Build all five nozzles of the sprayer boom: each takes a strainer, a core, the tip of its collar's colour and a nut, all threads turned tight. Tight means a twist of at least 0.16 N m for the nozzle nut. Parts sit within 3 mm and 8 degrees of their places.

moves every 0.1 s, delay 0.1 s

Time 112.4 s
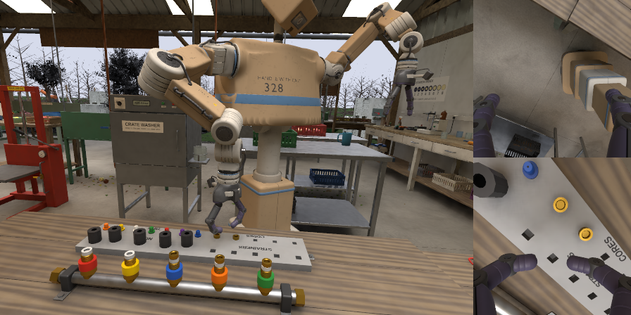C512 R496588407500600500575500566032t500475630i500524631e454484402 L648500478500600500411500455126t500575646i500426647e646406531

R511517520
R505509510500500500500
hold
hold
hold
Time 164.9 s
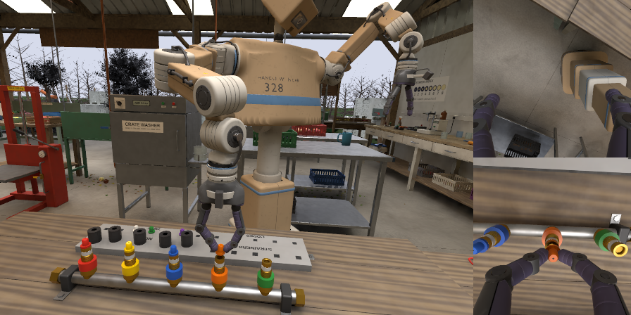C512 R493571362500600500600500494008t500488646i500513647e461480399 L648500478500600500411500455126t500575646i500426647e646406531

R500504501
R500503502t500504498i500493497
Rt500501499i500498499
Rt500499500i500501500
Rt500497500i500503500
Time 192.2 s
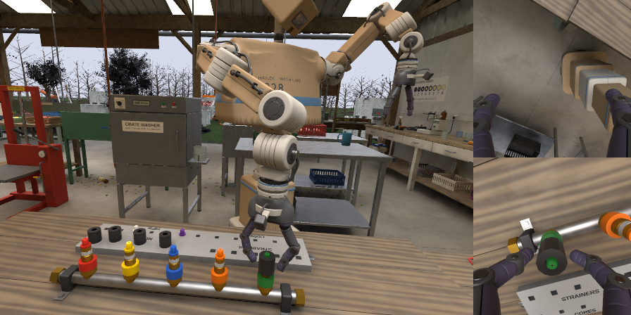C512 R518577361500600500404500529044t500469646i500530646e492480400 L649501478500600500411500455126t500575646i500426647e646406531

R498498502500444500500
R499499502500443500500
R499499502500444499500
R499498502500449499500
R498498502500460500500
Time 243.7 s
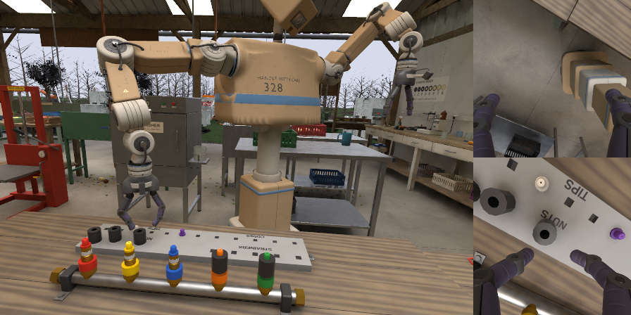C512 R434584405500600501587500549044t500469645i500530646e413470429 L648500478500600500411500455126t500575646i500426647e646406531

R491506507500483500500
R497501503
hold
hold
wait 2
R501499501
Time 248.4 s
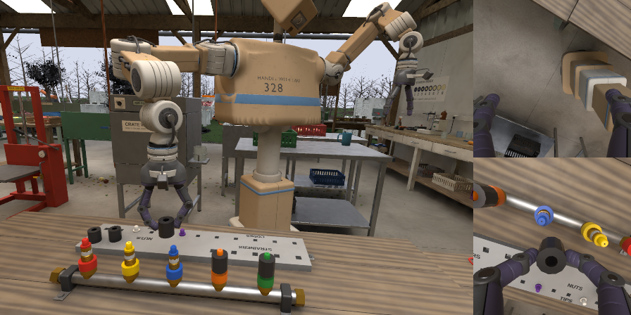C512 R464564370501600501406501466029t500476646i500522647e432473410 L648500478500600500411500455126t500575646i500426647e646406531

R511500489499474500500e522484485
R507504494499481500500e521477487
R505502496499485500500e520475488
R501500498e514484493
R498499501500498501500
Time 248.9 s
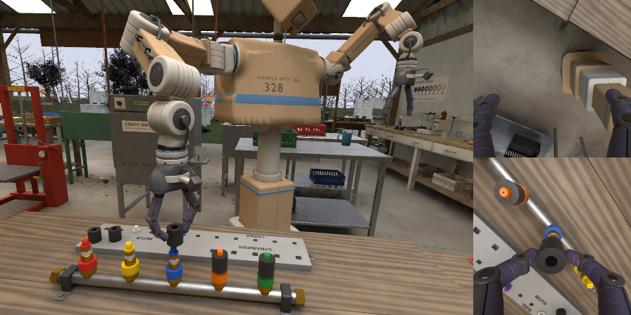C512 R469564364500600500429500430029t500476646i500522647e445462402 L648501478500600500411500455126t500575646i500426647e646406531

R498499502
R499499502500500500500
R500500502
R499501502
R499504502
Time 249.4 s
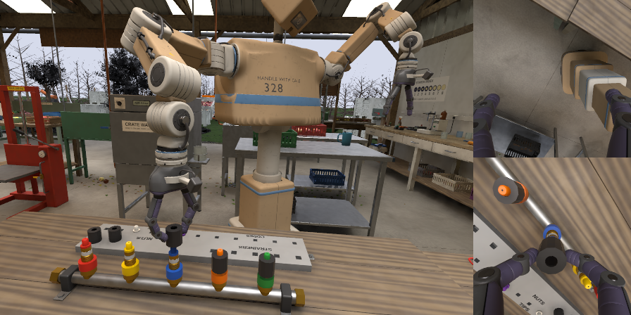C512 R469565364500600500429500430029t500476646i500522647e445462401 L648500478500600500411500455126t500575646i500426647e646406531

R499507502
R499509502
R500510502
R500511502
R500510501
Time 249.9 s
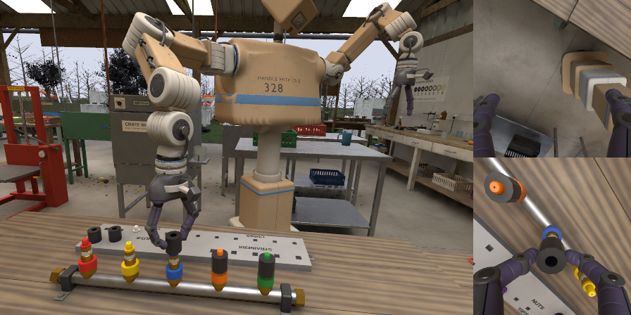C512 R468570364500600500429500430029t500476646i500522647e446464401 L648500478500600500411500455126t500575646i500426647e646406531

R500510501
R500510501
R500509502
R500506502
R500504502
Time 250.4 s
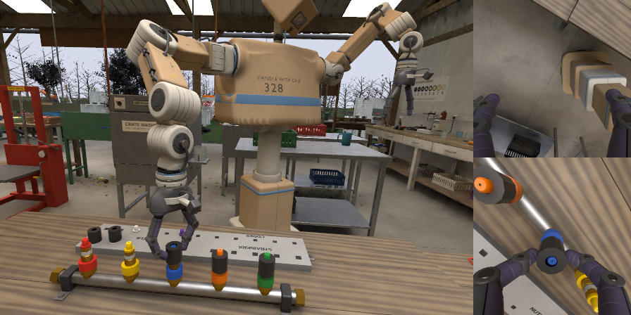C512 R468576364500600500429500430029t500476646i500522647e449468400 L648500478500600500411500455126t500575646i500426647e646406531

hold
hold
hold
R499500502500515500500
R499500502500532500500t500516494i500477491
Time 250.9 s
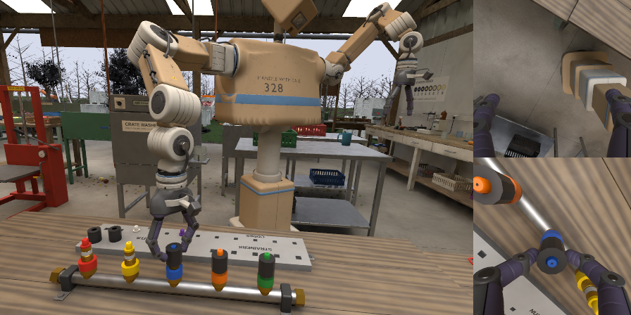C512 R468576364500600500424500435029t500477646i500522647e448469400 L648500478500600500411500455126t500575646i500426647e646406531

R499500502500546500500t500526488i500464481
R499500502500554500500t500530486i500458476
R499500503500558500500t500530486i500458476
R499499503500559500500
R499499503500559500500
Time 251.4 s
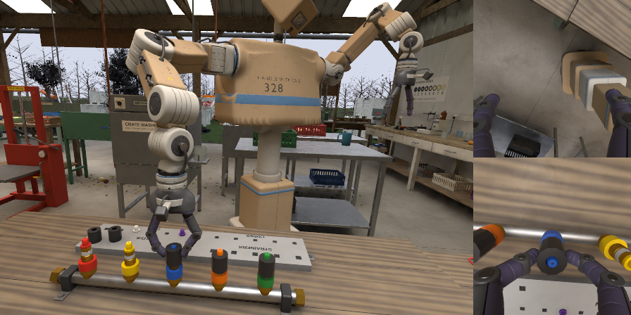C512 R468576364500600500401500513027t500478645i500521646e447472402 L648500478500600500411500455126t500575646i500426647e646406531

R499500503500558500500
R499500503500558500500
R500499503500558500500
R500499503500558500500
R500500503501559500500
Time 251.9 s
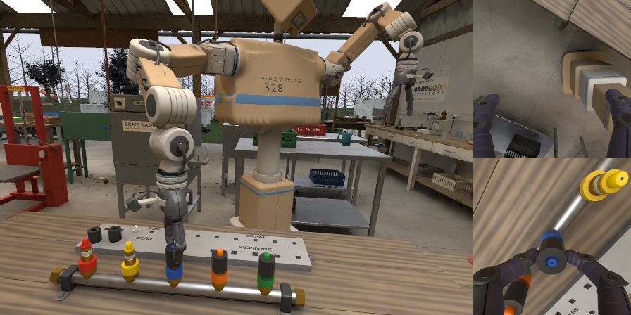C512 R468577364500600499461501592027t500478645i500521646e445476403 L648500478500600500411500455126t500575646i500426647e646406531

R500500503501558500500
R500499503500559500500e503506500
R501500503500558500500
R501500503500557500500
R501499503500557500500
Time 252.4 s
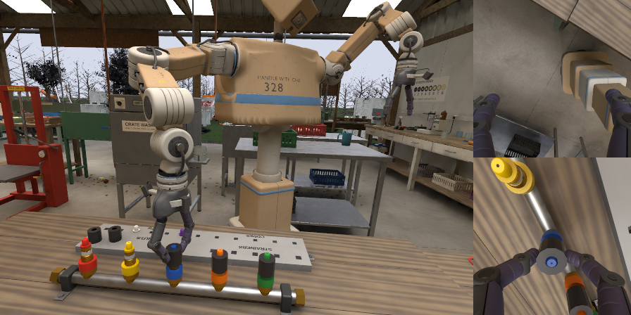C512 R469577364500600500568500574027t500478645i500521646e445480404 L648500478500600500411500455126t500575646i500426647e646406531

R501500503500558500500
R501500503500558500500
R501499502500558500500
R501500502500559499500
R501500502500559499500
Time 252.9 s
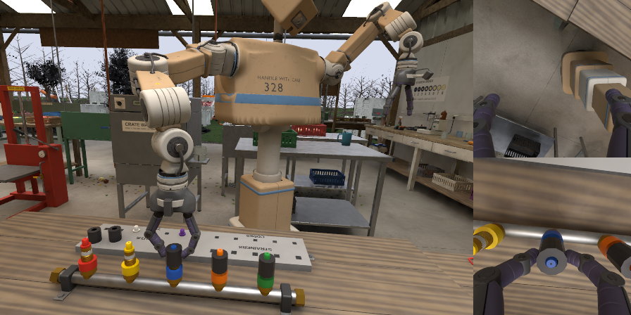C512 R469577364499600500599500489027t500478645i500521646e445483405 L648500478500600500411500455126t500575646i500426647e646406531

R501499502500558500500
R501500502501558500500e505504499
R501500501500557499500
R500499501500557500500
R500500502500558500500
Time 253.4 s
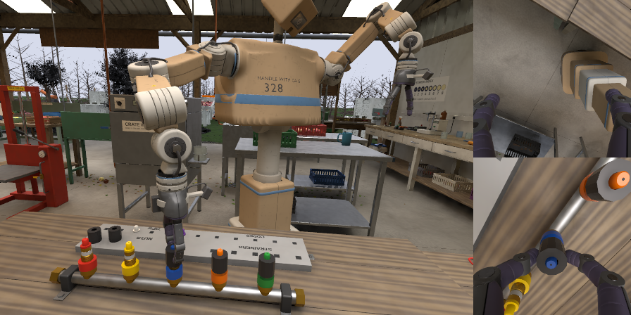C512 R468577364500600500541500409027t500478645i500521646e445486406 L648500478500600500411500455126t500575646i500426647e646406531

R500500502500558500500
R500500502500557500500
R500500502500556500500
R500500502499551500500
R499500502499540500500
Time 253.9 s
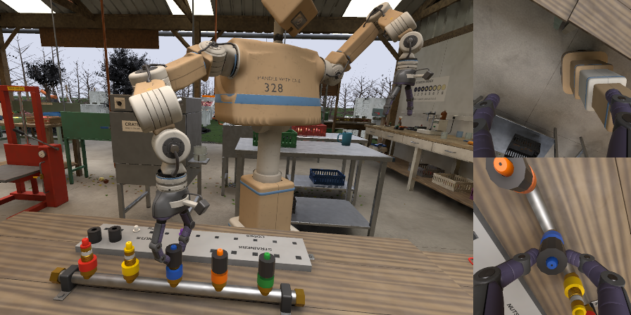C512 R468577364500600500443500418027t500478645i500521646e445490407 L648500478500600500411500455126t500575646i500426647e646406531

R499499502500524500500
R500499502500509500500
hold
hold
Rt500523490i500467484
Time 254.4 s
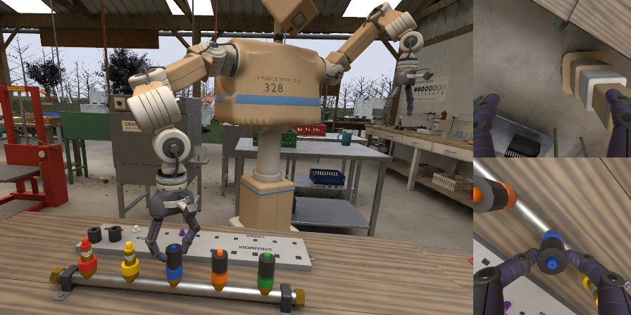C512 R468577364500600500421500438027t500478645i500521646e445491408 L648500478500600500411500455126t500575646i500426647e646406531

Rt500508498i500488497
Rt500499500i500501500
Rt500497500i500503500
R499500501t500495500i500504500
Rt500493500i500506500
R500498501500500500500t500495500
hold
R500498502500497500500t500500501
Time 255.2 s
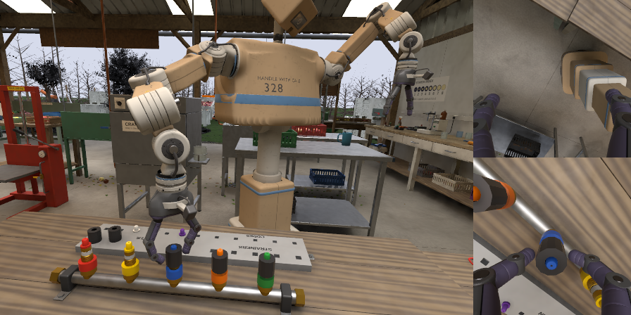C512 R468577364500600500421500438042t500470645i500529647e445491408 L648500478500600500411500455126t500575646i500426647e646406531

R500498502500484500500
R500498502500469500500
R500498501500456500500
R500499502500448500500
R500498502500444500500e501491496
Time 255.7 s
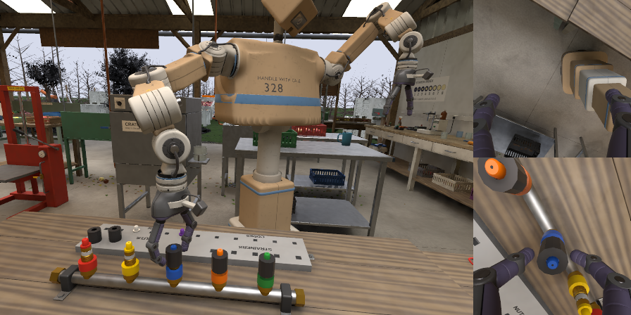C512 R468577364500600500452500413044t500470646i500530647e445490408 L648500478500600500411500455126t500575646i500426647e646406531

R500498502500442500500
R500498501500442500500
R500499501500443500500
R500498502500442500500
R500498502500442500500
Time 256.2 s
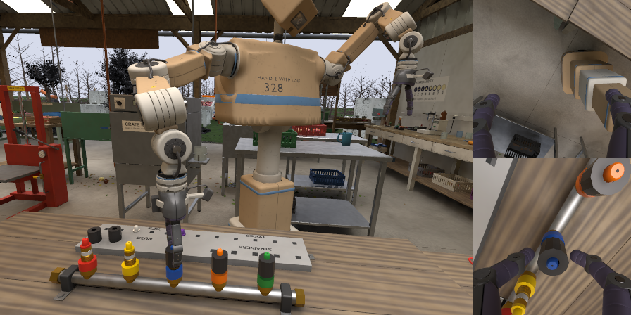C512 R468577364500600500559500419043t500470646i500530647e445486406 L648500478500600500411500455126t500575646i500426647e646406531

R500498502500442500500
R501498501500443499500
R500498501500442500500
R500498501500443500500
R500499502500442500500
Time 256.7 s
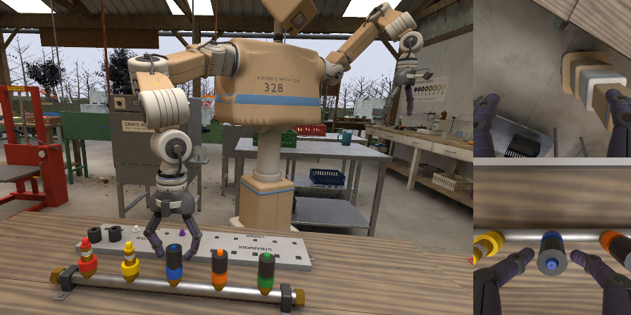C512 R468577364500600500600500500043t500470646i500530647e445483405 L648500478500600500411500455126t500575646i500426647e646406531

R500499502500442500500e504491496
R500498502500443500500
R500498501500442500500
R500499501499443500500
R500498502500441500500
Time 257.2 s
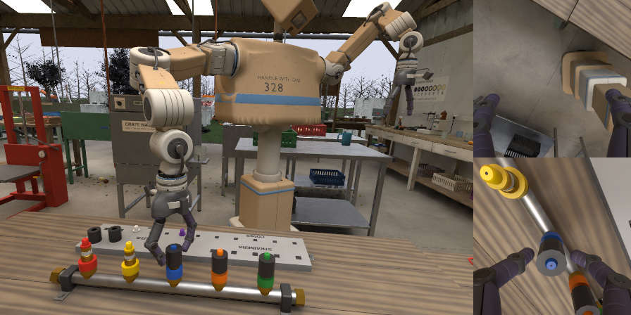C512 R468577364500600500551500586043t500470646i500530647e445480404 L648500478500600500411500455126t500575646i500426647e646406531

R500498502500442500500
R500498502500442500500
R500498501500442500500
R500498501500442500500
R501499501500442500500
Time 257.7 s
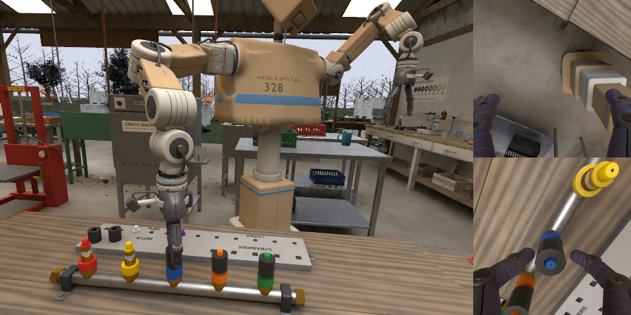C512 R468577364500600500451500587043t500470646i500530647e446476403 L648500478500600500411500455126t500575646i500426647e646406531

R500498502500441499500
R500498502500442499500
R499498501499442500500e505491496
R500498501499443500500
R500498501500445500500
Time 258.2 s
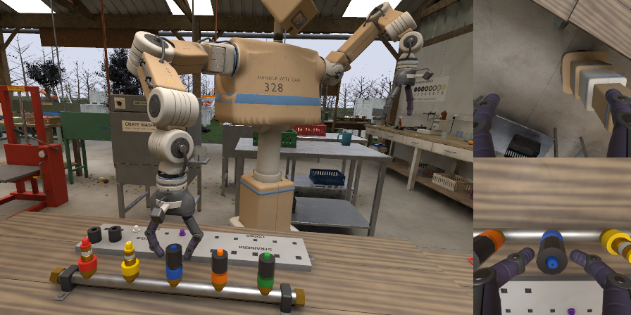C512 R468577364500600500400500500043t500470646i500530647e447472401 L648500478500600500411500455126t500575646i500426647e646406531

R500499502500450500500
R500498501500460500500
R500498502500476500500
R500498501
R499499502500499500500
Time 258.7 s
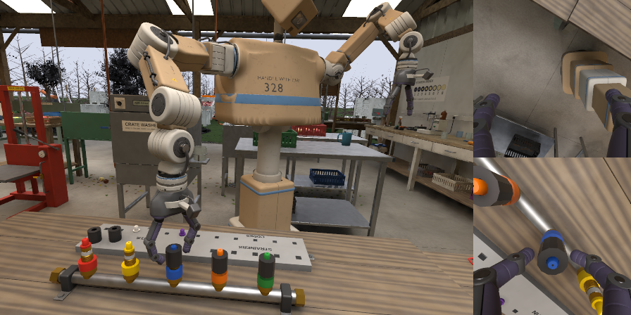C512 R468577364500600500429500430043t500470646i500530647e449469400 L648500478500600500411500455126t500575646i500426647e646406531

Rt500506500i500495500
hold
Rt500506500i500495500
Rt500506500i500495500
Rt500506500i500495500
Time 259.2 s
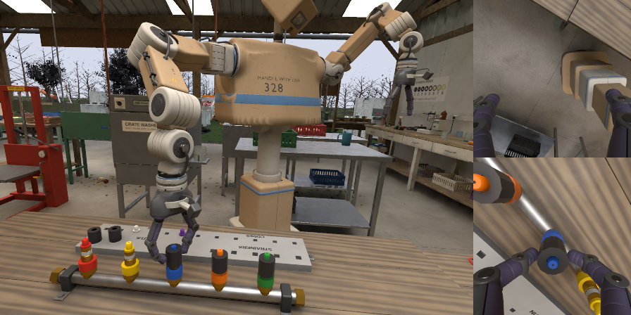C512 R468577364500600500429500430032t500476646i500525646e449469400 L648500478500600500411500455126t500575646i500426647e646406531

R500498501t500502499i500499500
Rt500512495i500483494
Rt500524489i500467484
R500499501500502500500t500531484i500457476
R500498501500515500500
R500498501500531500500t500530485
R500498501499545500500
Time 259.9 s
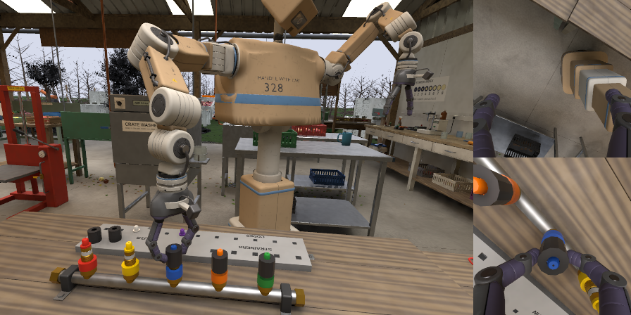C512 R468578364500600500423500436027t500479645i500523646e449470400 L648500478500600500411500455126t500575646i500426647e646406531

R499498501499553500500
R499498501500556500500
R499498501500558500500
R499498501500558500500
R499498502500558500500
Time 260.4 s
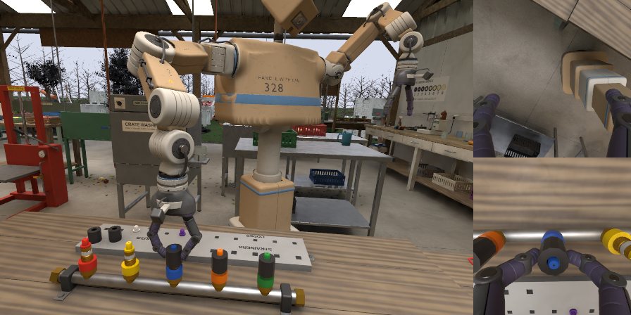C512 R469578364500600500403500523027t500479645i500523646e447474402 L648500478500600500411500455126t500575646i500426647e646406531

R498498502500559500500
R498498502500558500500
R498498502500558500500
R498498503500558500500e502504499
R499498503501557500500
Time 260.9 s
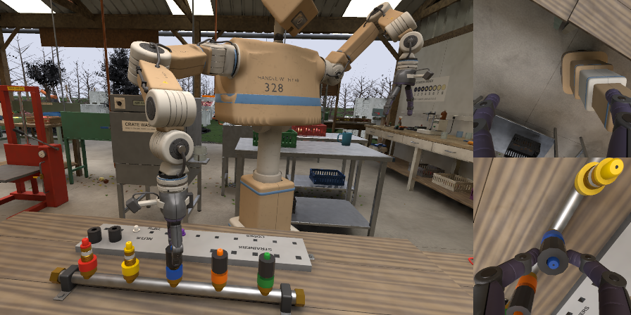C512 R469578364500600499471501596027t500479645i500522646e445478403 L648500478500600500411500455126t500575646i500426647e646406531

R499498503501558500500
R499498503501558500500
R499498504500557501500
R499498504500558501500
R500498504500557500500
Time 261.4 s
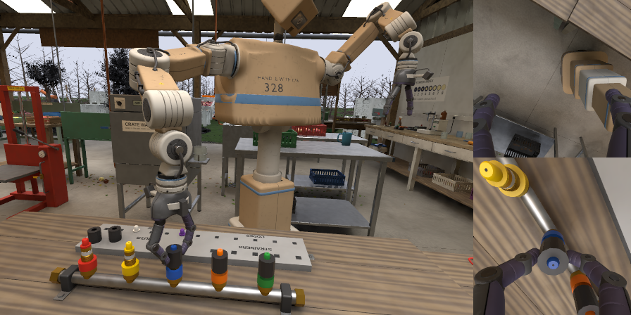C512 R468578363500600500575501566027t500479645i500522646e445481404 L648500478500600500411500455126t500575646i500426647e646406531

R500498504501558500500
R500498504501557500500
R501498504500557500500
R501498504500558500500
R501498503500557500500
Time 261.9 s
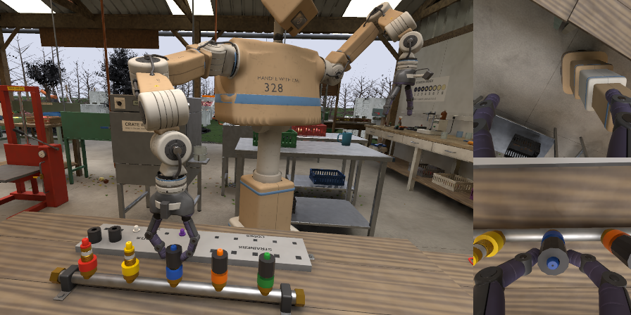C512 R468578364500600500597500477027t500479645i500523646e445484406 L648500478500600500411500455126t500575646i500426647e646406531

R501498503500557500500
R501498503500557500500
R501498502500558500500
R501498502500559500500e503503501
R501498502500558500500
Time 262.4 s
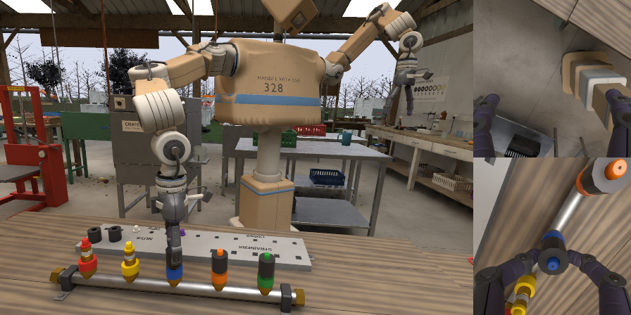C512 R468578364500600500530500405027t500479645i500523646e445488407 L648500478500600500411500455126t500575646i500426647e646406531

R501498502500558500500
R501498501499556500500
R501498501499549500500
R500498501500541500500
R500498501500525500500
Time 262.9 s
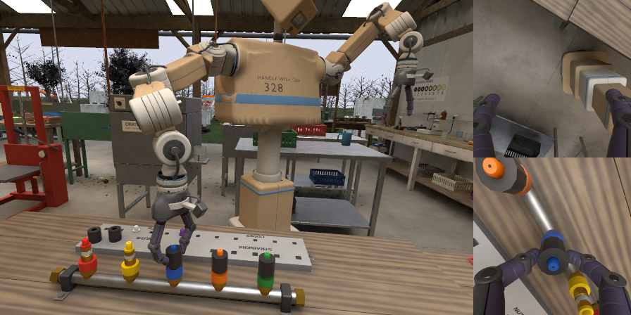C512 R468578364500600500437500422027t500479645i500523646e445491408 L648500478500600500411500455126t500575646i500426647e646406531

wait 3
Rt500516494i500477491
Rt500501500i500499500
Rt500498500i500502500
Rt500496500i500504500
Rt500493500i500506500
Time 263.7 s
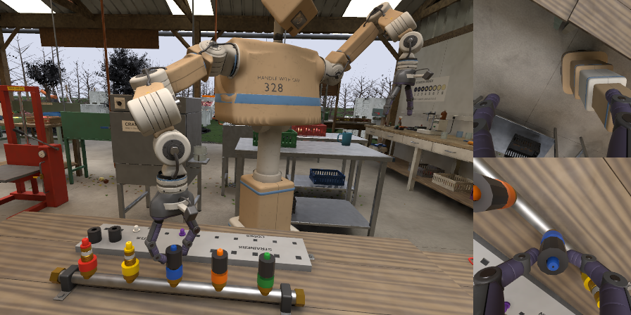C512 R468578364500600500422500438031t500477646i500524646e446491408 L648500478500600500411500455126t500575646i500426647e646406531

Rt500493500
Rt500496500
hold
R500499502500492500500
R500499502500478500500
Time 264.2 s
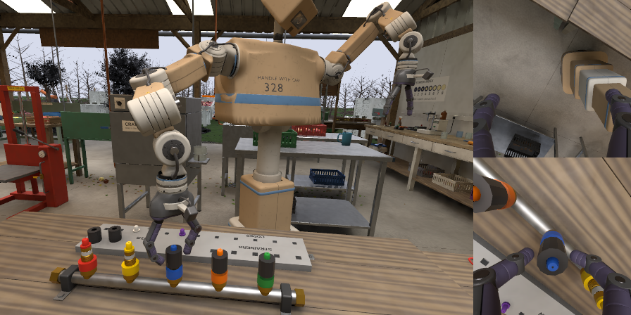C512 R468578364500600500422500438044t500469646i500530646e446491408 L648500478500600500411500455126t500575646i500426647e646406531

R500498501500462500500
R500497501500450499500
R500498502500445500500
R500498502500443500500
R500498501500443500500
